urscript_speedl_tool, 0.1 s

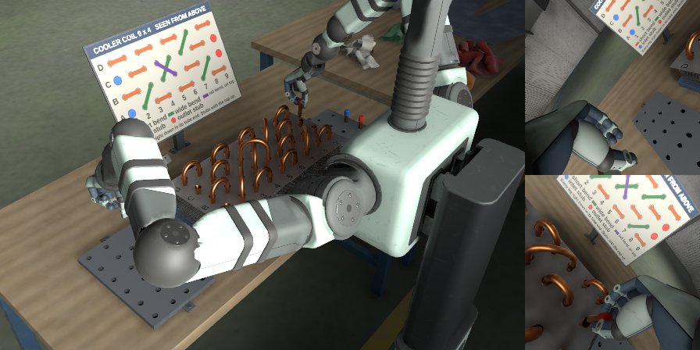R 94 782 1298, 8 99 -9, -74 12 66, 9, tips 13 13 105, 18 34 97, 4 35 94, -8 28 56. L -301 724 798, 0 100 -1, 74 -1 -67, 18, tips 13 -4 104, 16 -35 98, 4 -35 94, -8 -27 57. Base. Camera 1838, 0 63 78, 100 0 0

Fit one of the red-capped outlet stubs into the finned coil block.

speedl(in_tool([-0.012, -0.005, 0.042, 0.19, 0.00, -0.04]), a=5) # right
rq_move(255) # right
set_thumb([0.000, 0.000, 0.000]) # right
set_index([0.000, 0.000, 0.000]) # right
set_middle([0.000, 0.000, 0.000]) # right
set_ring([0.000, 0.000, 0.000]) # right
speedl(in_tool([0.000, 0.000, 0.000, 0.00, 0.00, 0.00]), a=5) # left
rq_move(199) # left
set_thumb([0.000, 0.000, 0.000]) # left
set_index([0.000, 0.000, 0.000]) # left
set_middle([0.000, 0.000, 0.000]) # left
set_ring([0.000, 0.000, 0.000]) # left
set_base([0.000, 0.000, 0.00])
